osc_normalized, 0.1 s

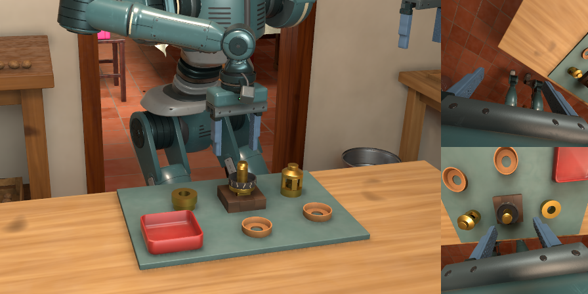R 449 -253 138, 1 0 -100, -21 -98 0, 68. L 511 211 312, 0 0 -100, 0 -100 0, 110. Base. Camera 1346 -964 605, -74 56 -38, 59 81 3

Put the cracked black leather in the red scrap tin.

[0.009, 0.022, -0.026, 0.000, 0.000, 0.000, -0.24, 0.000, 0.000, 0.000, 0.000, 0.000, 0.000, -1.00, 0.000, 0.000, 0.000]
